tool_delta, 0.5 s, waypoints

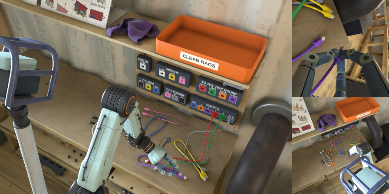R 135 1211 750, 75 51 -43, -14 -51 -85, 6, tips 0 -11 146, 6 4 144, -13 9 147. Base. Camera 1298, 0 70 72, 100 0 0

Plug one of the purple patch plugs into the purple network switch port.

R549518372532527482494t500512494i490494493m517489489 B500500500
